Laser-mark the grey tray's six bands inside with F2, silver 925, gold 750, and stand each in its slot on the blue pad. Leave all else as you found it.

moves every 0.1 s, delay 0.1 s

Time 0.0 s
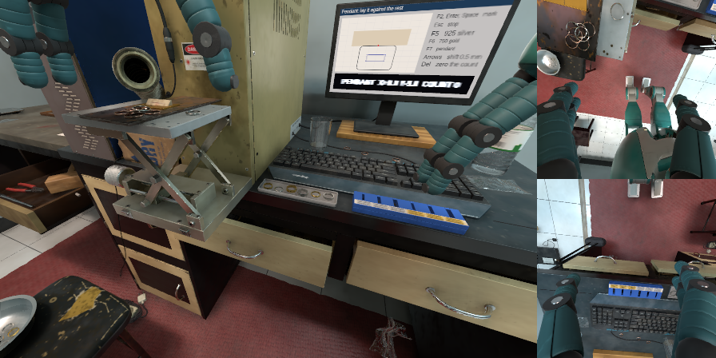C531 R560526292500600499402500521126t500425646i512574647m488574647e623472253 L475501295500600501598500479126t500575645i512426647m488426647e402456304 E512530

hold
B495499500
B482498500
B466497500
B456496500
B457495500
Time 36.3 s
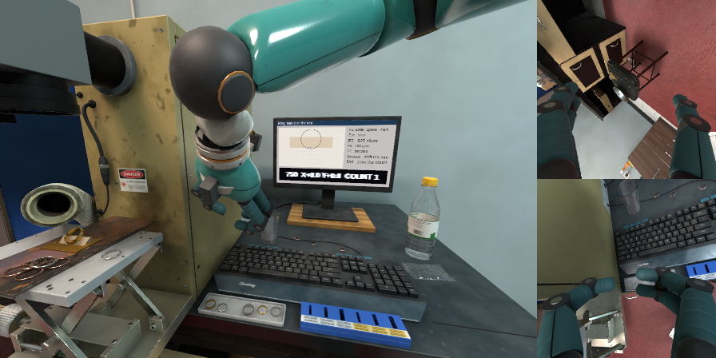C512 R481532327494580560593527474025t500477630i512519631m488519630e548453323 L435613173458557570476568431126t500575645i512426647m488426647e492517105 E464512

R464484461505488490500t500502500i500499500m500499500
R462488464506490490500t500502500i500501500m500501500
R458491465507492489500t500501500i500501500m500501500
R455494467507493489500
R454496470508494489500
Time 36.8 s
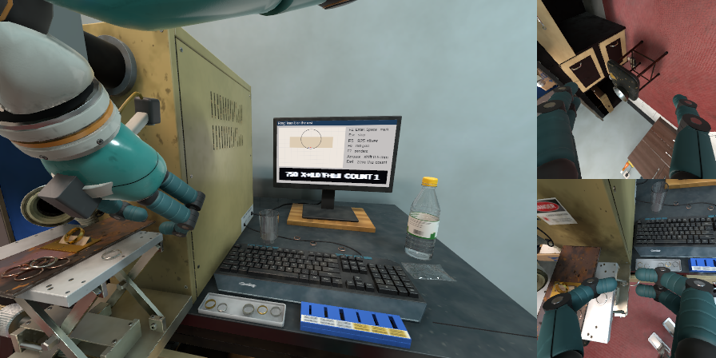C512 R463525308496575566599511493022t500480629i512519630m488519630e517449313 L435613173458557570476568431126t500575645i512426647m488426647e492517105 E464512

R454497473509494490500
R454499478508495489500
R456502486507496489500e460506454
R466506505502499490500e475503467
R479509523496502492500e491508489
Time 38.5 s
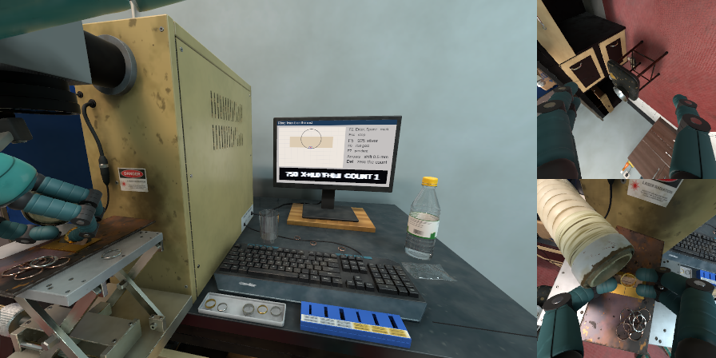C512 R433530309511577563598480506023t500480629i512519630m488519630e492457294 L435613173458557571476568431126t500575645i512426647m488426647e492517105 E464512

R502501505
R502502505
R501503503
hold
R500501501
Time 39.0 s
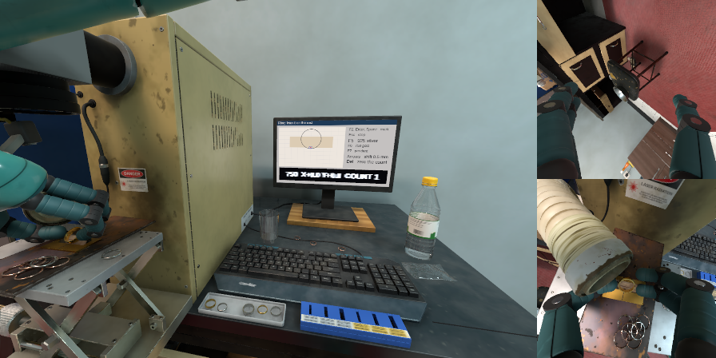C512 R433531311511577563598480506022t500480629i512519630m488519630e493457295 L435613173458557571476568431126t500575645i512426647m488426647e492517105 E464512

Rm500500501
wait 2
R500500500
R500499499
R499498499t500500501m500500501
R499497499
hold
R500499499
hold
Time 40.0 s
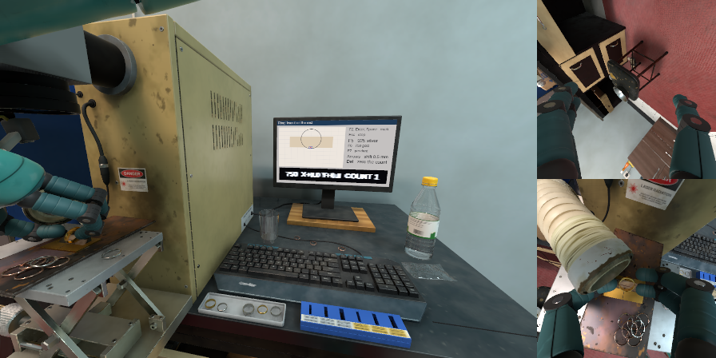C512 R433530311512577563598480506023t500480630i512519630m488519631e493457295 L435612173458557571476568431126t500575645i512426647m488426647e492517105 E464512

Rt500501499
Rt500505499i500496500m500495499
Rt500506499i500495500
Rm500495500
Rt500500499i500499500m500499500
Rt500501498i500500499m500498499
hold
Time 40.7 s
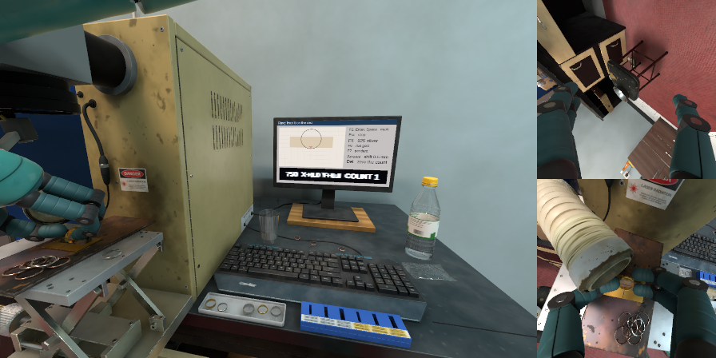C512 R433530310511577563598480506015t500483630i512515630m488516631e493457295 L435613173458557571476568431126t500575645i512426647m488426647e492517105 E464512

Rt500502499i500499500
R500498499
R500497497
R499496492502500500500
R498495487505500500500m500498500
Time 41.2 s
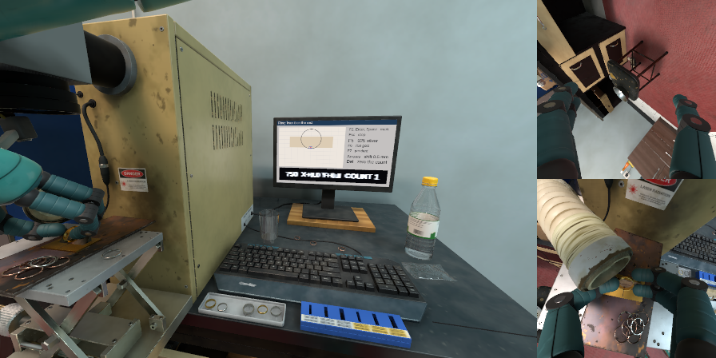C512 R433529310512577563598480506015t500483630i512514630m488515630e493456295 L435613173458557571476568431126t500575645i512426647m488426647e492517105 E464512

R498495484511501500500t500502499
R498494482515501501500m500497499
R501491474513499503500
R506491470509498505500
R508490473505497507500e499486493
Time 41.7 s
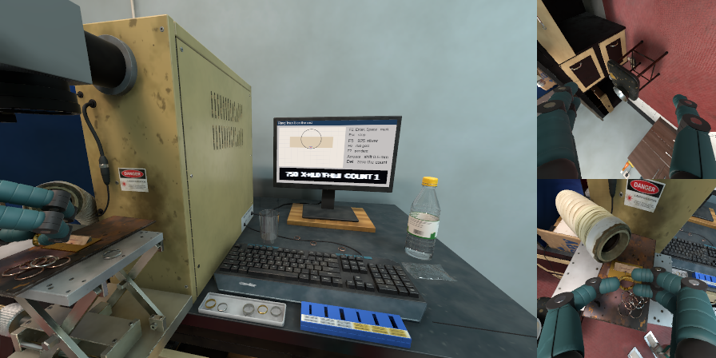C512 R433526301510564576598481502015t500483630i512514630m488515631e487455286 L435613173458557571476568431126t500575645i512426647m488426647e492517105 E464512

R508493479501498506500e502487498
R505496489499499503500e502493500
hold
hold
R500501500
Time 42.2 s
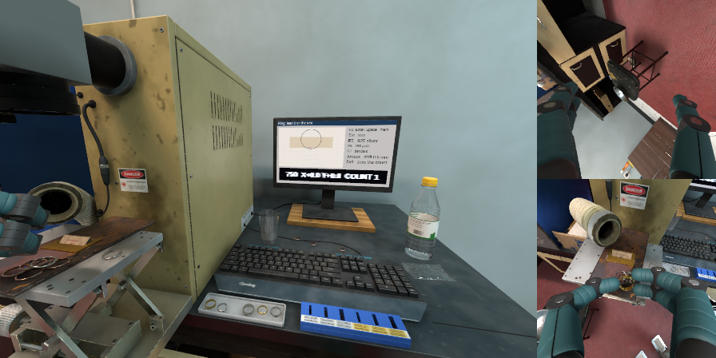C512 R436522292502561579599490505015t500483630i512514630m488515631e487450285 L434613173458557571476568431126t500575645i512426647m488426647e492517105 E464512

hold
hold
R508500505498497502500
R517500512495493504500
R527500519493490506500
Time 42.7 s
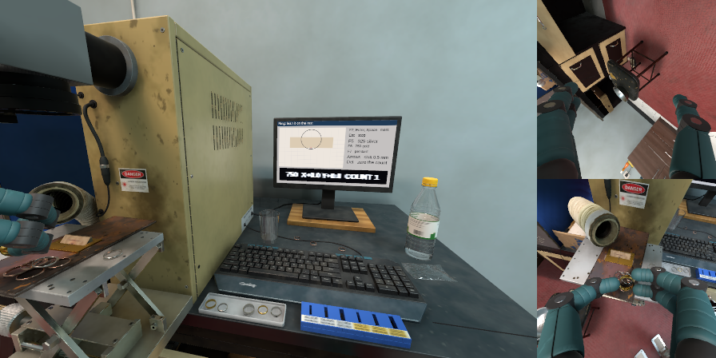C512 R439523295499563578599491509015t500483630i512514630m488515631e490450289 L436613174458557571476568431126t500575645i512426647m488426647e493518107 E464512

R533500522492488508500
R536500523491487509500
R536501524491486508500
R536502526491486508500
R537503528492486509500
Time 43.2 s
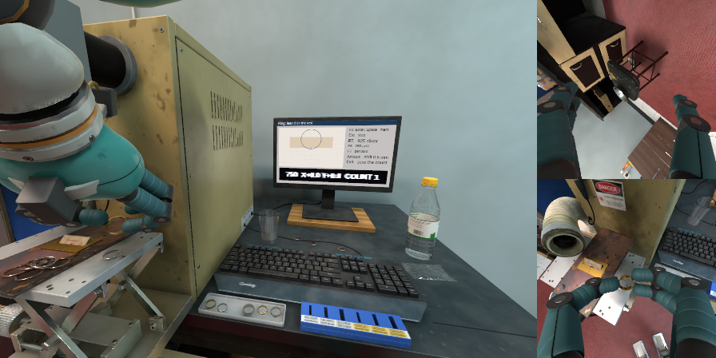C512 R455523305471572563594510532015t500483630i512514630m488515631e516442310 L435613173458557571476568431126t500575645i512426647m488426647e492517105 E464512

R537505532493487510500
R537507536494487510500
R536510540497488510500
R532512542500490510500
R528514545502492510500
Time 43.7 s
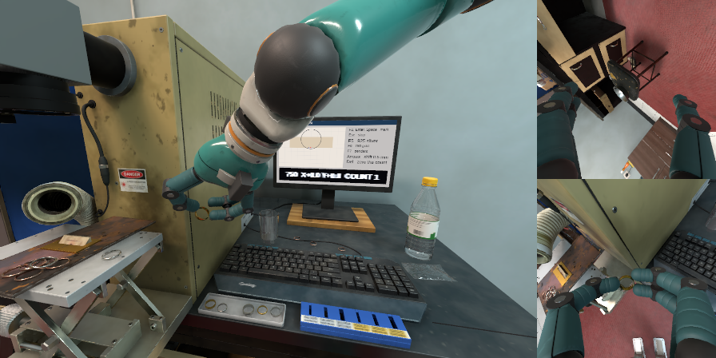C512 R474527324444570545580530552015t500483630i512514630m488515631e562446322 L435613173458557571476568431126t500575645i512426647m488426647e492517105 E464512

R526515546504493510500
R527515540508494510500
R529514534513495509500
R528510521516495507500
R524505507517496506500t500503498i500499499m500496498
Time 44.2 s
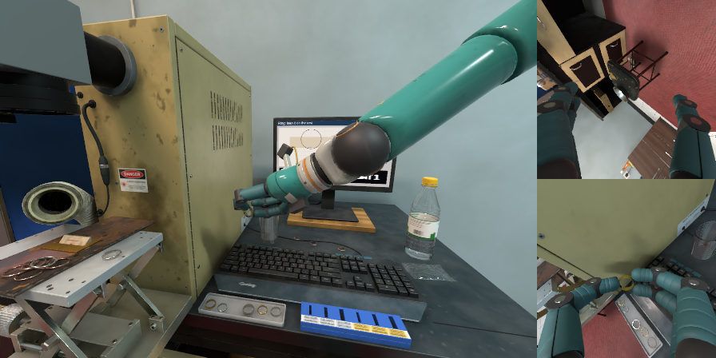C512 R488534344429554546568535564015t500483630i512514630m488515631e590458317 L435613173458557571476568431126t500575645i512426647m488426647e492517105 E464512

R522502497518496505500t500502499i500499500m500497499
R522501490518496503500
R526503485518494502500
R532507483517492501500m500497498
R537511480515490499500
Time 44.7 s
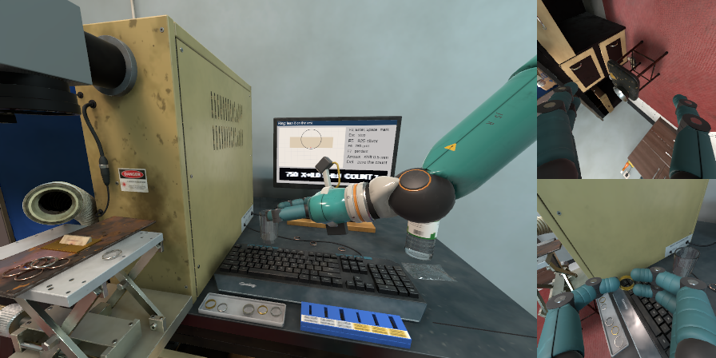C512 R503536341421530553558514580014t500483629i512513630m488515631e602465311 L435613173458557571476568431126t500575645i512426647m488426647e492517105 E464512

R541514479514488498500t500503499m500496498
R544517478512487497500e516495486
R545520478510486495500i500499499e513494490
R544520478509486494500t500504498m500495498e510495490
R544520479508486494500
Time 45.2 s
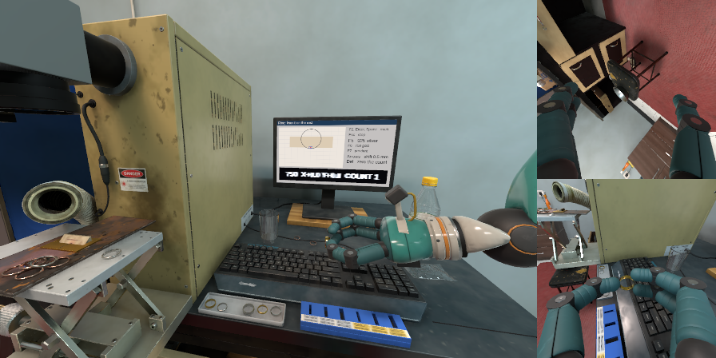C512 R527545330411525540539491592014t500483630i512513630m488515631e611463303 L435613173458557571476568431126t500575645i512426647m488426647e492517105 E464512

R544521479507486494500
R544521480507486494500t500503499
R538520482506488495500m500496498
R532520485505490496500t500502499i500500501
R519521491504493498500i500501501
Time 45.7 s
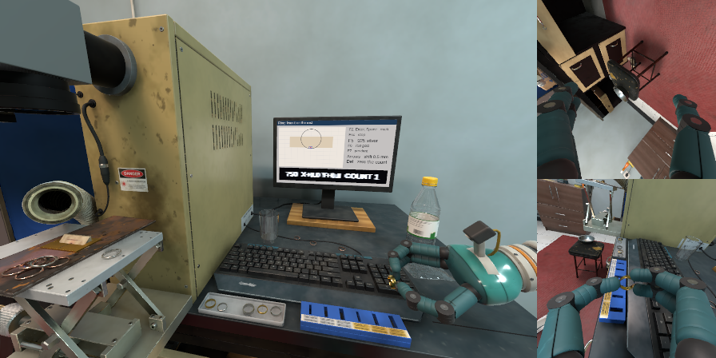C512 R550556318407530521514476596013t500484630i512512629m488516631e615464300 L435612173458557571476568431126t500575645i512426647m488426647e492517105 E464512

R507523496
R502522499
R500518500
R499510500
hold
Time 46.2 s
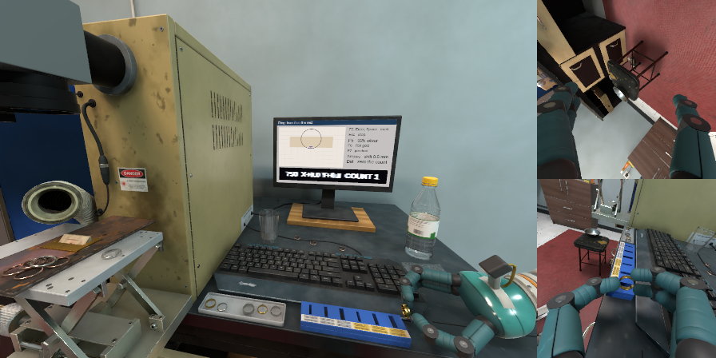C512 R553567316406530518509473596014t500483630i512513630m488516631e613473303 L435612173458557571476568431126t500575645i512426647m488426647e492517105 E464512

R500501500
hold
R500500500
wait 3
R497501501500501499500
R493502502501502498500
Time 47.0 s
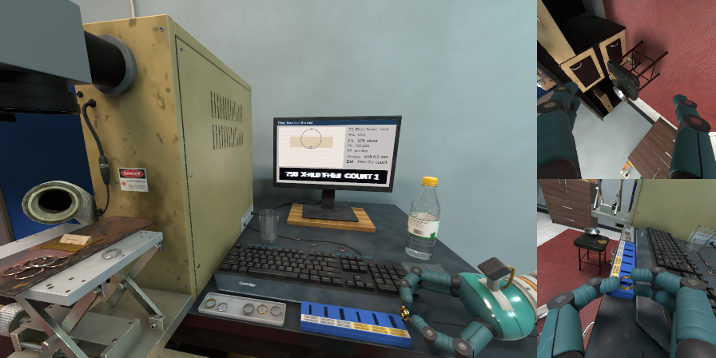C512 R553567316406531518510473596014t500483630i512513630m488516631e613474303 L435612173458557571476568431126t500575645i512426647m488426647e492517105 E464512

R491502502501502497500e495499504
R492503502501502497500e495499504
R494503502e499502501
R497504500
R498503501
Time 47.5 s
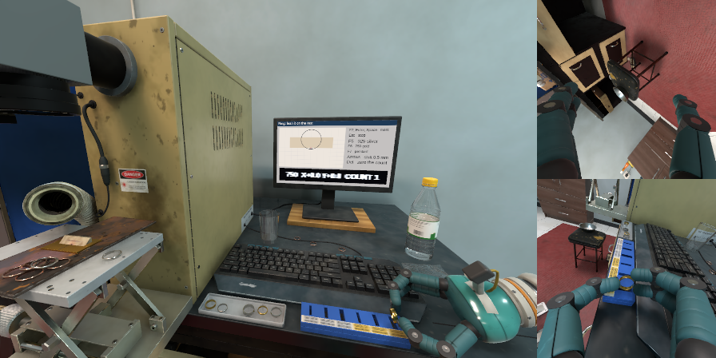C512 R549570317408534521511472595014t500483630i512513630m488516631e612475304 L435613173458557570476568431126t500575645i512426647m488426647e492517105 E464512

R498502502
hold
hold
hold
hold
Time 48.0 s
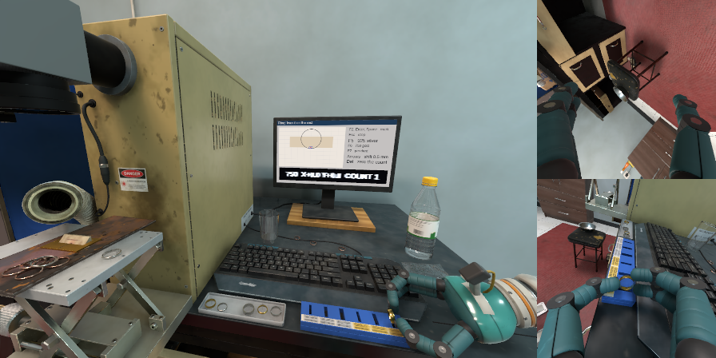C512 R549570318408534521512472595014t500483630i512513630m488516631e611475304 L435612173458557571476568431126t500575645i512426647m488426647e492517105 E464512

hold
R499500500
hold
R499499500
R499500500
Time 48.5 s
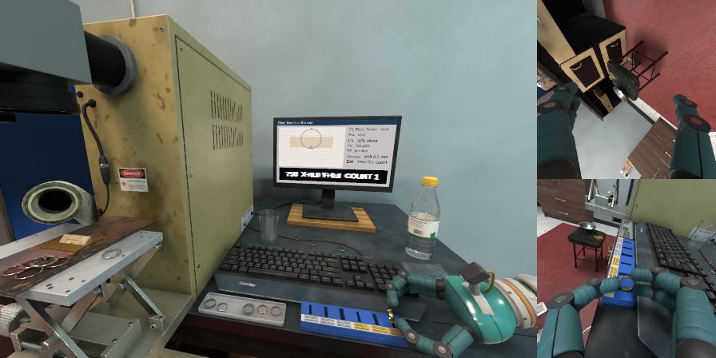C512 R548570318408534521512472595014t500483630i512513630m488516631e611475304 L435613173458557571476568431126t500575645i512426647m488426647e492517105 E464512

R500501500
R501502500
R500502500
R500501500
R501501499
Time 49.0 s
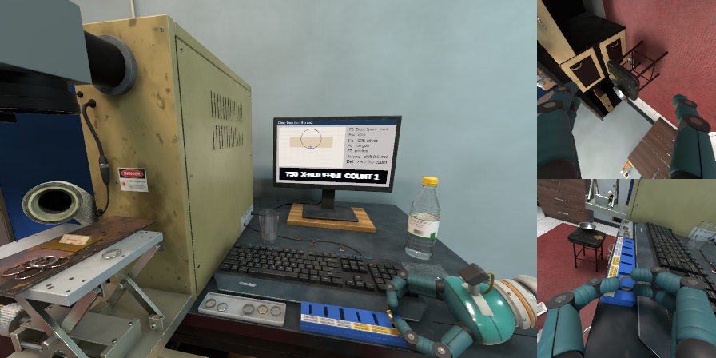C512 R548570318408534521512472595014t500483630i512513630m488516631e611476305 L435613173458557571476568431126t500575645i512426647m488426647e492517105 E464512

R502501499
R502500500
R502500500
hold
hold
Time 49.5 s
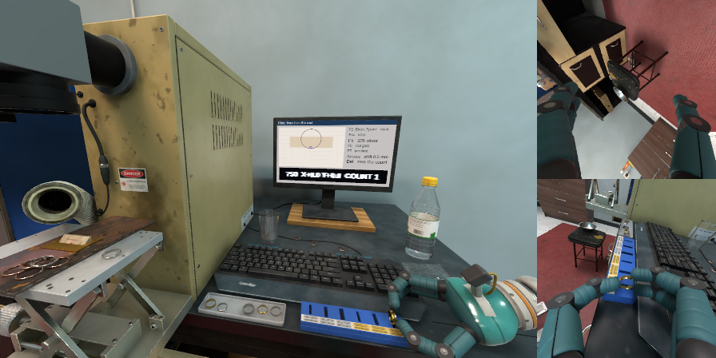C512 R549570317408534521512472595014t500483630i512513630m488516631e611476304 L435613173458557571476568431126t500575645i512426647m488426647e492517105 E464512

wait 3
Rt500501499m500498499
Rt500501500m500499500
Rt500498500i500502500m500502500
Rt500497500i500503500m500503500
Rt500495500i500504500m500504500
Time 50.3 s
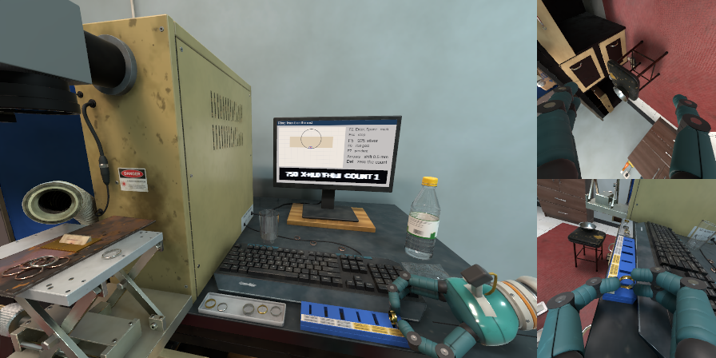C512 R549571317408534521512472595015t500483630i512514630m488516631e611476304 L435612173458557571476568431126t500575645i512426647m488426647e492517105 E464512

hold
Rt500497500
Ri500501500
R501498500
R501494499
R502490499i500501500
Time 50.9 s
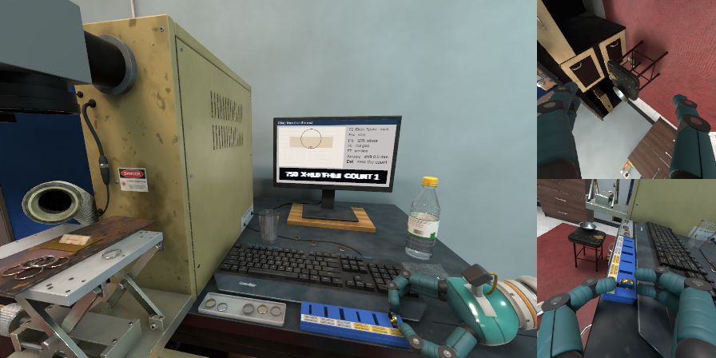C512 R549570317408534521512472595023t500478630i512517630m488520631e611476304 L435613173458557571476568431126t500575645i512426647m488426647e492517105 E464512

R503487500t500501500m500500499
R504486499i500501500
R505487499i500501500
R504491499t500501500
R502496500
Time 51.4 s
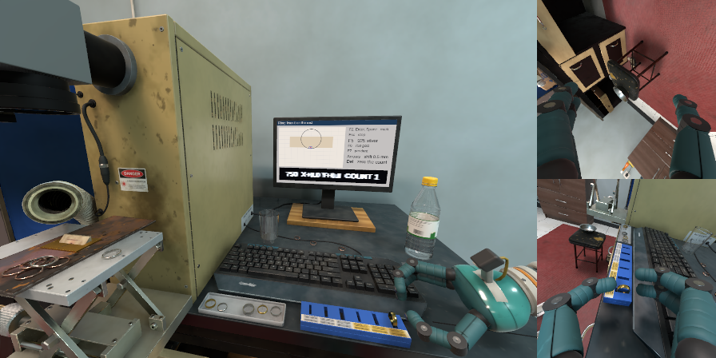C512 R551564317409534521512472595023t500479630i512518630m488520631e614469302 L435612173458557571476568431126t500575645i512426647m488426647e492517105 E464512

hold
R500500500
hold
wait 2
R495496508498505501500t500501500i500499500m500499500
R489492516496510501500t500503498i500498499m500497499
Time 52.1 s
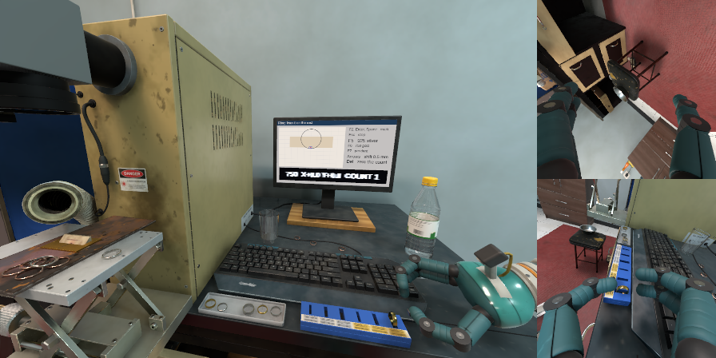C512 R552562317409534522512472595023t500480630i512519630m488520631e614468301 L435612173458557571476568431126t500575645i512426647m488426647e492517105 E464512

R483488523495513502500t500501500i500499500m500499500
R479486528494516502500
R478485531493517502500
R479485530493518502500
R480487528493518502500
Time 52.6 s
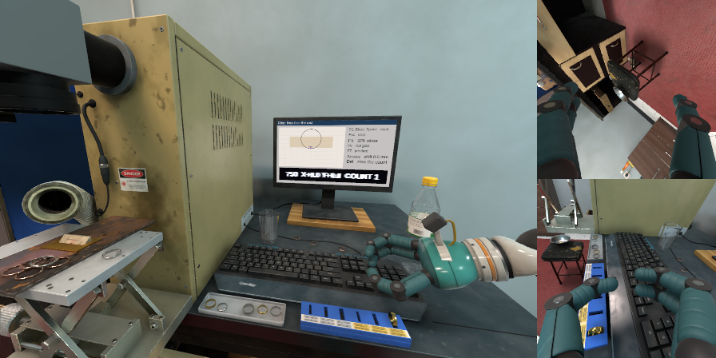C512 R543556330415534540536482591020t500481629i512518630m488518630e614464301 L435612173458557571476568431126t500575645i512426647m488426647e492517105 E464512

R482489526492517502500
R485491523491517502500
R487493521490517502500
R489497518490516501500e492499507
R491499516489516500500e490499508
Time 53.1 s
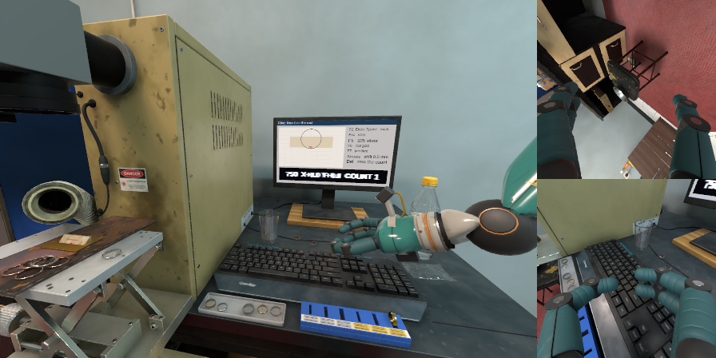C512 R534551345431540560565498576020t500481629i512518630m488518630e612463303 L435613173458557571476568431126t500575645i512426647m488426647e492517105 E464512

R494501514489515500500
R496502511488515501500
R495504509488515501500
R494503508488514500500
R491503506487514500500
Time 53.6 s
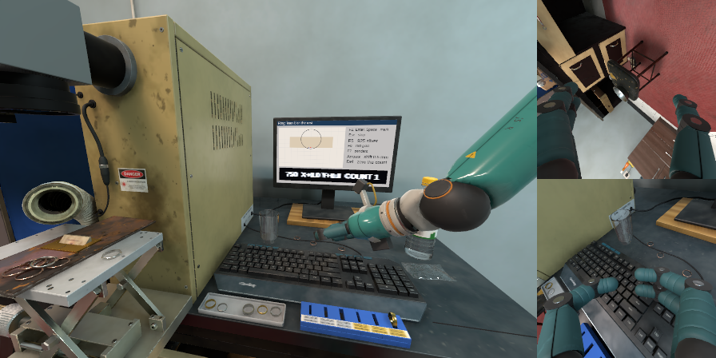C512 R530552352449553567583513553020t500481629i512518630m488518630e607463307 L435613173458557571476568431126t500575645i512426647m488426647e492517105 E464512

R487503503487514500500
R482502498487514500500
R476502493486514499500
R472502488485513498500
R470502485485512498500
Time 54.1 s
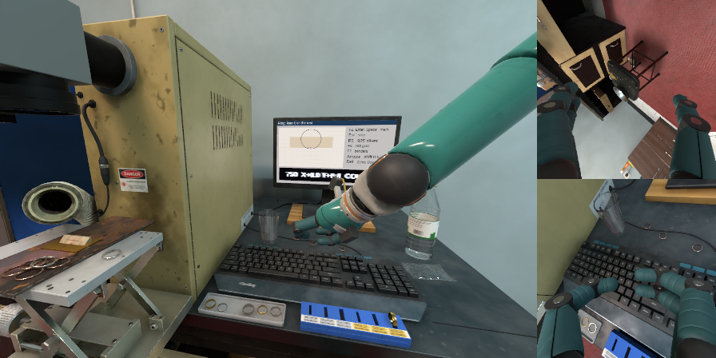C512 R522554352466570563594523525020t500481629i512518630m488518630e598463313 L435613173458557571476568431126t500575645i512426647m488426647e492517105 E464512

R471502482485512497500e464498517
R474503480485512497500e463498515
R477504480485512496500
R477504480485511496500
R478504480485511496500
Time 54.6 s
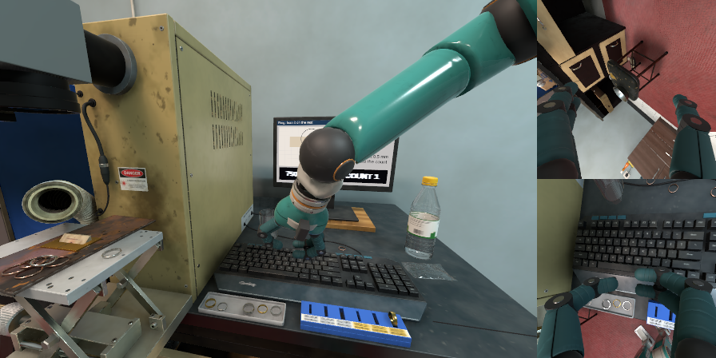C512 R506555341485589544598519495020t500481629i512518630m488518630e579462322 L435612173458557571476568431126t500575645i512426647m488426647e492517105 E464512

R479505479485511496500
R480505479485511495500
R480506479485510496500
R480509481486509497500
R481513484487508497500
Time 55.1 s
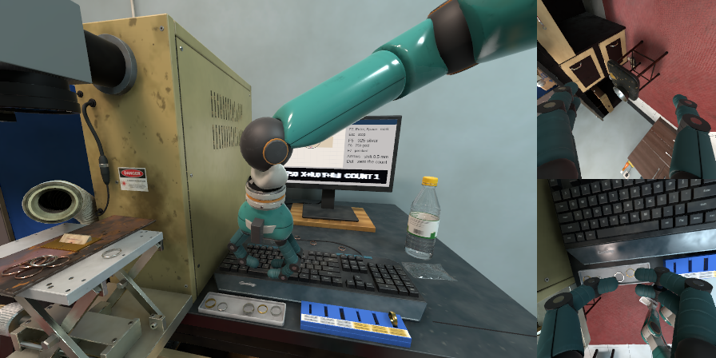C512 R495559328499598519596507471020t500481629i512518630m488518630e562464325 L435612173458557571476568431126t500575645i512426647m488426647e492517105 E464512

R485516492492505498500
R489517498
R495510500
R499503500
R500500501
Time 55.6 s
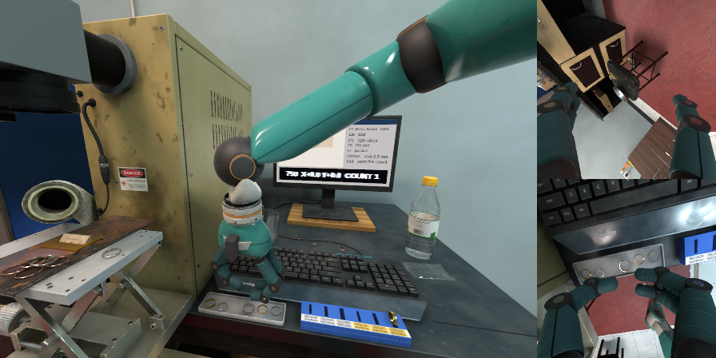C512 R489565325502600510594501465020t500481629i512518630m488518630e553470326 L435612173458557571476568431126t500575645i512426647m488426647e492517105 E464512

hold
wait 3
R500506502499500499500
R501513505498501498500
R501518507498500497500
R501518507498500498500
